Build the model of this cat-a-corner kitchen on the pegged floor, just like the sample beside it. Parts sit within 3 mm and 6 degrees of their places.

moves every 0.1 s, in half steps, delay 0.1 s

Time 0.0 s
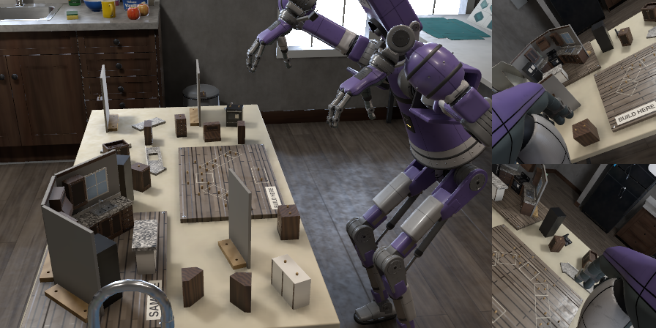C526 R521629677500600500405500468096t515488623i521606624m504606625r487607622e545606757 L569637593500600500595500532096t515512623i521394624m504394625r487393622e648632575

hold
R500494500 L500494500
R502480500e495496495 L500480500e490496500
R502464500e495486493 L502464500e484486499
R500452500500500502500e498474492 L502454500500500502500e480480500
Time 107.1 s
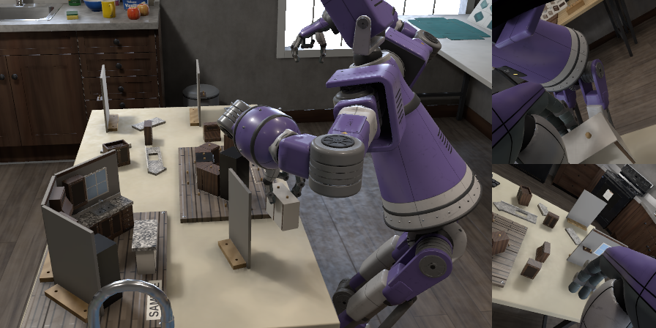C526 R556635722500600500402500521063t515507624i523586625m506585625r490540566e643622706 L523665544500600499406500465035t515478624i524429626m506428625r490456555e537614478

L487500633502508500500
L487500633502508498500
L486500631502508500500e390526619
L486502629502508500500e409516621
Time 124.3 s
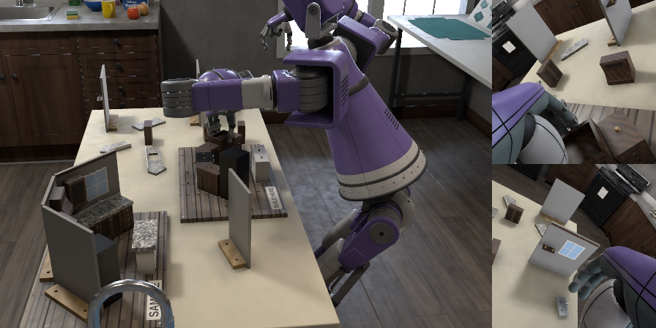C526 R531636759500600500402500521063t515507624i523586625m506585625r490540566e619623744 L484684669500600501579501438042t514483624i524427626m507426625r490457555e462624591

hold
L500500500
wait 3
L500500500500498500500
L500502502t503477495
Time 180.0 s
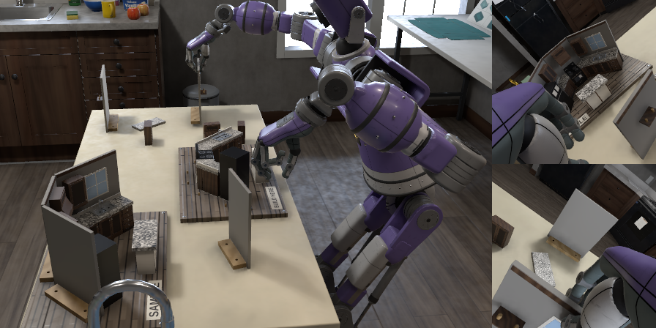C526 R459658767500600500401500490002t515537624i524554625m505553625r490540560e554616752 L517636515500600500600500494021t515471624i524435625m506436625r490460566e604626506

R500482500
Rr500501498
hold
hold
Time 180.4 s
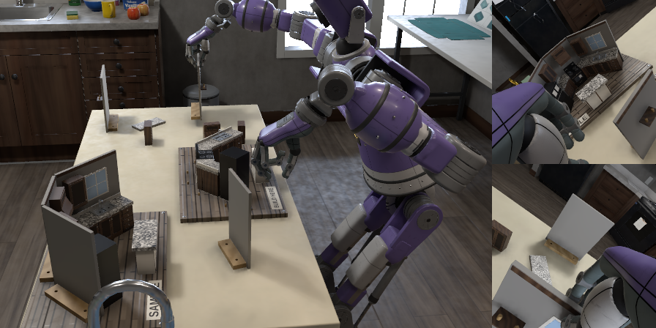C526 R459654767500600500401500490002t515537624i524554625m505553625r490542558e553615752 L517636515500600500600500494021t515471624i524435625m506436625r490460566e604626506

Rr500497501
hold
hold
Rr500498501
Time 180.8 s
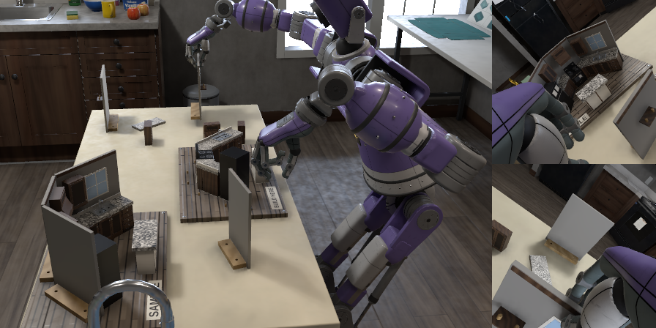C526 R459654767500600500401500490002t515537624i524554625m505553625r490540558e553615752 L517636515500600500600500494021t515471624i524435625m506436625r490460566e604626506

hold
hold
hold
hold
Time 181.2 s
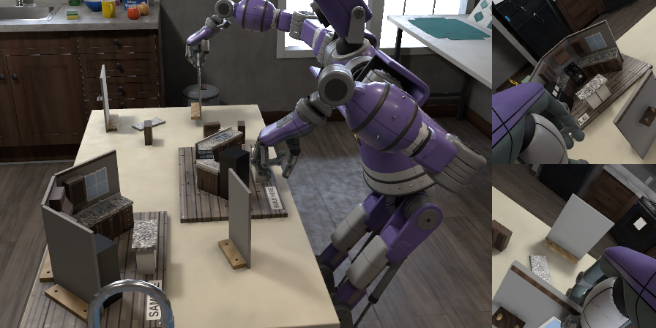C526 R459654767500600500401500490002t515537624i524554625m505553625r490538559e553615752 L517636515500600500600500494021t515471624i524435625m506436625r490460566e604626506

hold
R500490498
R499478496500502500500
R500468492
R503464485500502500500
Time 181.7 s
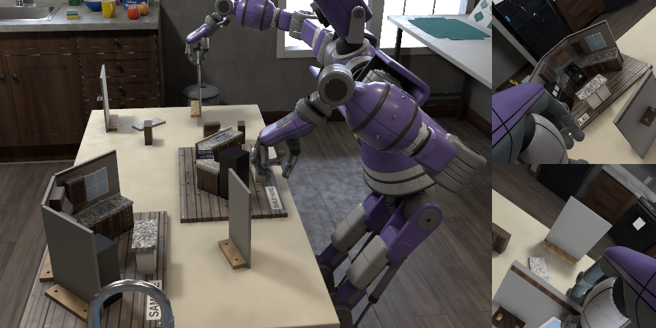C526 R459651767500600500400500491002t515537624i524554625m505553625r490538559e553615752 L517636515500600500600500494021t515471624i524435625m506436625r490460566e604626506

R507460470500508500500
R509458453500512500500
R511464439500514500500
R513472430500516500500
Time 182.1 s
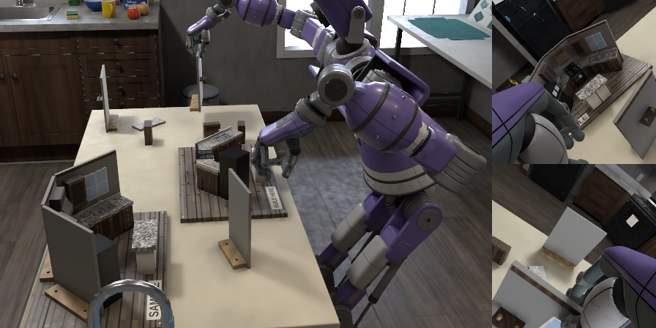C526 R461643759500600500400500497001t515537624i524554625m505553625r490538559e555615753 L517636515500600500600500494021t515471624i524435625m506436625r490460566e604626506

R514480424500518500500
R514488422500520500500
R514492422500520500500
R513494420500518500500
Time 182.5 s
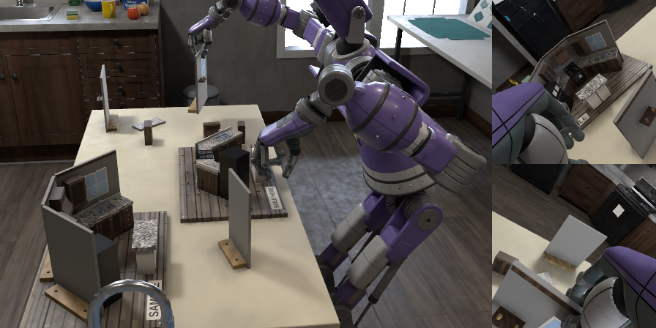C526 R464639742499600501401499511001t515537624i524554625m505553625r490538559e557615753 L517636515500600500600500494021t515471624i524435625m506436625r490460566e604626506

R513496420500518500500
R515500418498518498500
R514500416498520498500
R514498416500520500500e463480487
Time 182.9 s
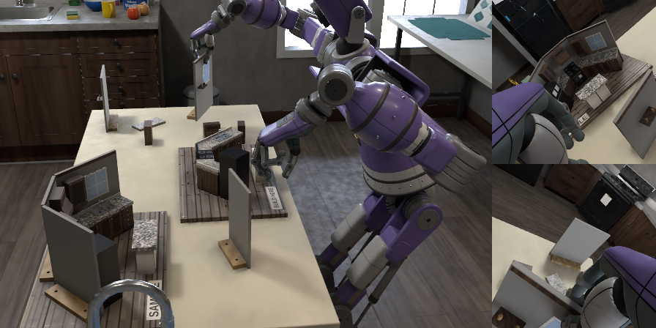C526 R467638724500600501403499525001t515537624i524554625m505553625r490538559e554614753 L517636515500600500600500494021t515471624i524435625m506436625r490460566e604626506

R515500418500520500500e456474484 Le500500498
R514500414500520500500e450470481
R514502416500520500500e440468473
R514502416500520500500
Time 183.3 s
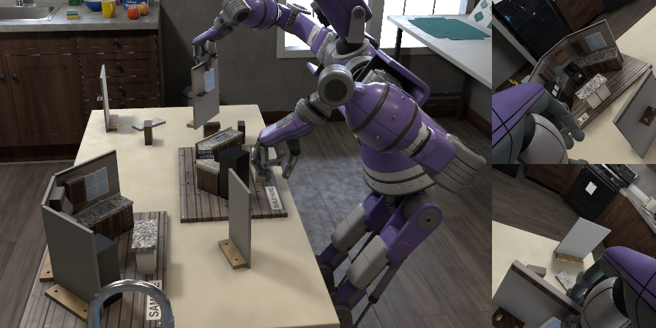C526 R470638705499600502408498540001t515537624i524554625m505553625r490538559e545609750 L517636515500600500600500494021t515471624i524435625m506436625r490460566e604626506

R516506415500520498500
R515510418500520498500
R513516420500518500500
R512522426500516500500e437474447
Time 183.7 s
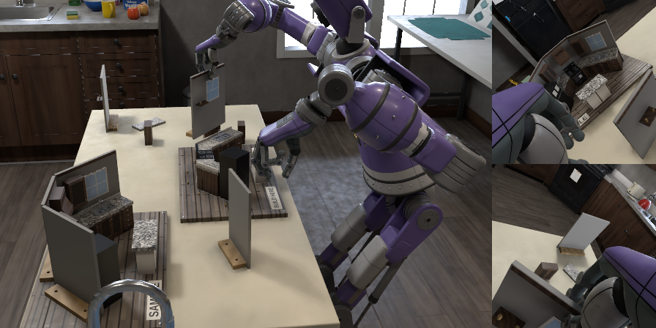C526 R473640687500600502415498553001t515537624i524554625m505553625r490538559e530602741 L517636515500600500600500494021t515471624i524435625m506436625r490460566e604626506

R510526443500512500500
R506530458500508500500 L500500500
R505532475
R502530487498502498500
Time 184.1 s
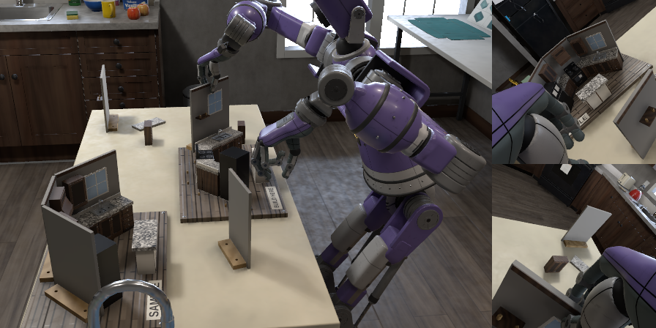C526 R475647675500600503420498560001t515537624i524554625m505553625r490538559e518599732 L517636515500600500600500494021t515471624i524435625m506436625r490460566e604626506

R501526496
R502520498500500500500
hold
R500502500
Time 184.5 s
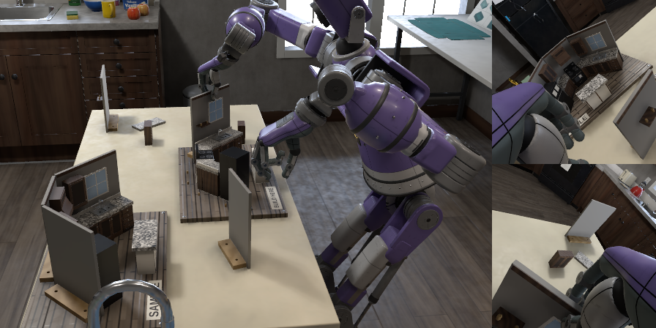C526 R475652674500600502420499560001t515537624i524554625m505553625r490538559e516601730 L517636515500600500600500494021t515471624i524435625m506436625r490460566e604626506

hold
hold
hold
R501500496
